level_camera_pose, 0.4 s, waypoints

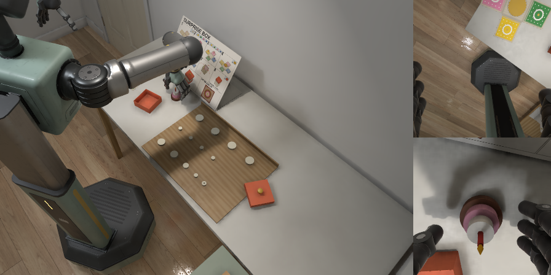R -144 1205 1135, 0 100 0, 84 0 -55, 85, tips 0 -55 145, 23 48 147, 0 48 147, -23 49 147. L -625 856 1192, 0 100 0, 95 0 -31, 126, tips 0 76 145, 23 -74 147, 0 -74 147, -23 -74 147. Base. Camera 1252, 1 82 58, 100 -1 0
R464801534500600500584500445085t500500500i500500500m500500500r500500500 L344714548500600500595500469126t500500500i500500500m500500500r500500500 B500500500

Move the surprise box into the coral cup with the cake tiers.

R464807534500600500583500445080t500505500i500498500m500497500r500498500
